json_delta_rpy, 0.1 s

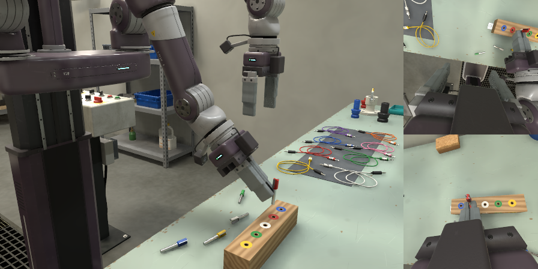R 612 13 92, 69 12 -72, 12 -99 -5, 5. L 518 160 222, 0 0 -100, 0 -100 0, 94. Camera 844 -507 376, -57 77 -29, 80 60 0

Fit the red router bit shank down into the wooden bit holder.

{"right": {"position": {"x": 1.1, "y": 0.0, "z": -3.8}, "rotation": {"roll": -0.6, "pitch": -0.9, "yaw": 0.8}, "grip": 0.00}}
